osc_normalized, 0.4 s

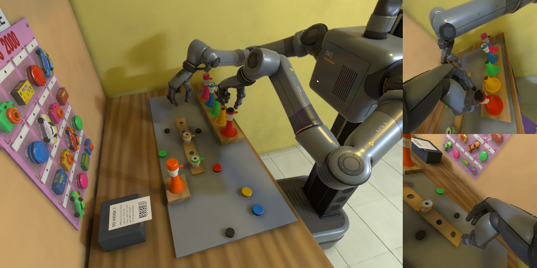R 676 -192 133, -1 2 -100, 97 26 0, 33, tips 17 22 124, 26 71 125, 6 72 125, -13 40 66. L 494 -48 186, 2 -1 -100, -63 78 -2, 35, tips 16 -22 123, 26 -72 125, 6 -74 125, -13 -41 64. Base. Camera 701 616 626, -10 -75 -65, -99 16 -3

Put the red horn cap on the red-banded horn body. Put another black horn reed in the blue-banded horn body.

[0.392, 0.241, -0.248, -0.016, -0.001, -0.328, 0.30, 0.000, 0.000, 0.000, 0.000, 0.000, 0.000, 0.000, 0.000, 0.000, 0.000, 0.000, 0.000, 0.218, 0.413, -0.110, 0.010, 0.009, -0.208, 0.15, -0.001, 0.019, 0.000, -0.003, -0.024, 0.000, 0.000, -0.018, -0.002, 0.001, 0.005, 0.006, 0.000, 0.000, 0.000]
